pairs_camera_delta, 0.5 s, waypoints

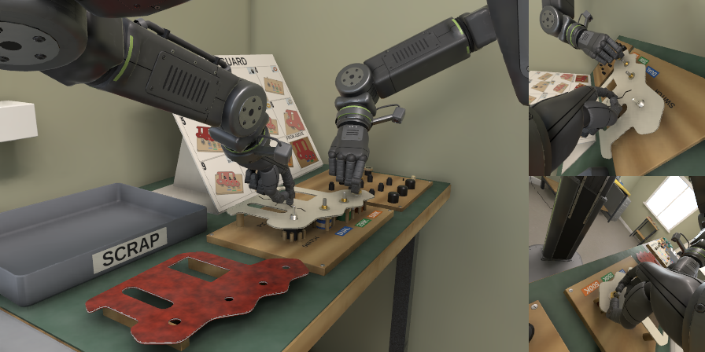R 155 30 811, -2 98 20, -25 19 -95, 3, tips 14 29 90, 15 51 91, 6 36 57, -8 34 51, -18 33 46. L 3 51 713, -9 92 37, -52 27 -81, 0, tips 27 -66 80, 24 -92 102, 5 -33 54, -8 -32 50, -19 -32 46. Base. Camera 273, 1 -96 -26

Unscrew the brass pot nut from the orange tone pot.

R: position x=-1 y=+0 z=+0 rotation rx=-0.6 ry=+6.4 rz=+1.8 grip=+4 thumb thumb_x=+0 thumb_y=-3 thumb_z=+0 index index_x=+0 index_y=+3 index_z=+0 middle middle_x=+0 middle_y=+0 middle_z=+0 ring ring_x=+0 ring_y=+0 ring_z=+0 little little_x=+0 little_y=+0 little_z=+1 | L: position x=-3 y=+12 z=+1 rotation rx=-2.4 ry=-0.4 rz=+1.8 grip=+1 thumb thumb_x=+0 thumb_y=+0 thumb_z=+0 index index_x=+0 index_y=+19 index_z=+4 middle middle_x=+0 middle_y=+0 middle_z=+0 ring ring_x=+0 ring_y=+0 ring_z=+0 little little_x=+0 little_y=+0 little_z=+0
